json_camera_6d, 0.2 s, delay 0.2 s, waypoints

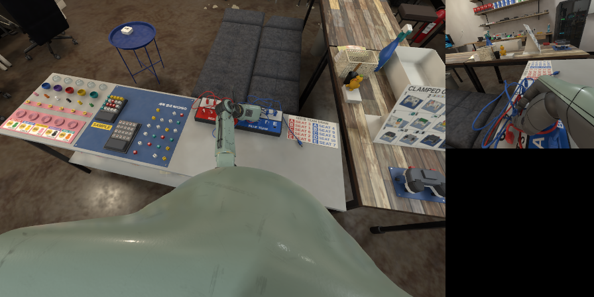R 165 -218 1003, 14 -23 96, 97 24 -8, 1, tips 19 41 149, 23 68 151, 8 54 76, -13 52 67. Base. Camera 847, 0 -47 -88
{"arm": {"position": [0.165, -0.218, 1.003], "rotation": [0.207, -0.944, -0.256, 0.968, 0.235, -0.084], "gripper": 0.001, "thumb": [0.019, 0.041, 0.149], "index": [0.023, 0.068, 0.151], "middle": [0.008, 0.054, 0.076], "ring": [-0.013, 0.052, 0.067]}, "base": [0.000, 0.000, 0.000]}

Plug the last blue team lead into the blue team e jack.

{"arm": {"position": [0.162, -0.215, 1.008], "rotation": [0.223, -0.944, -0.245, 0.963, 0.252, -0.093], "gripper": 0.000, "thumb": [0.023, 0.070, 0.138], "index": [0.027, 0.039, 0.138], "middle": [0.008, 0.054, 0.076], "ring": [-0.013, 0.052, 0.068]}, "base": [0.000, 0.000, 0.001]}
